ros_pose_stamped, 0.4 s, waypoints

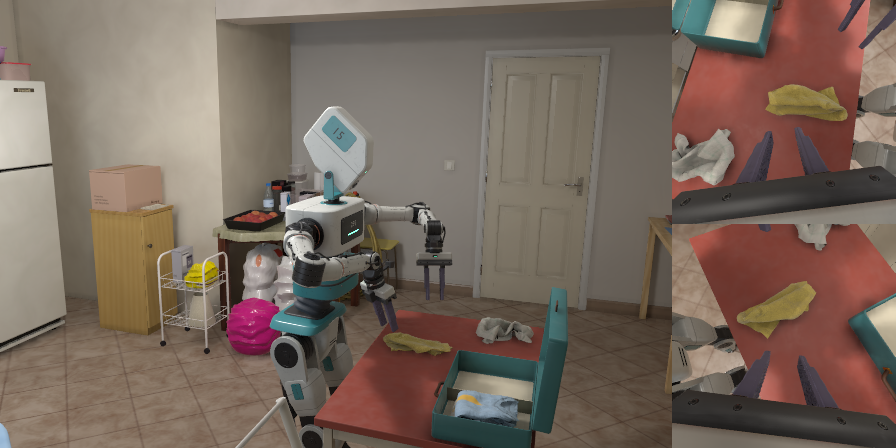R 339 -129 136, 18 31 -93, 85 -52 -1, 50. L 428 130 168, 13 -28 -95, -91 -40 -1, 40. Base. Camera 975 -1963 895, -41 89 -21, 91 42 0
right_pose: {position: {x: 0.3385, y: -0.1294, z: 0.1363}, orientation: {x: -0.858, y: -0.480, z: -0.156, w: 0.093}}
right_gripper: {position: 0.0504}
left_pose: {position: {x: 0.4280, y: 0.1299, z: 0.1681}, orientation: {x: 0.827, y: -0.540, z: 0.134, w: 0.084}}
left_gripper: {position: 0.0403}
base: {forward: 0.0000, left: 0.0000, turn_left: 0.000}

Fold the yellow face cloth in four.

right_pose: {position: {x: 0.3331, y: -0.0847, z: 0.1074}, orientation: {x: -0.902, y: -0.417, z: -0.102, w: 0.050}}
right_gripper: {position: 0.0307}
left_pose: {position: {x: 0.4614, y: 0.1060, z: 0.1271}, orientation: {x: 0.760, y: -0.644, z: 0.074, w: 0.056}}
left_gripper: {position: 0.0295}
base: {forward: 0.0000, left: 0.0000, turn_left: -0.001}
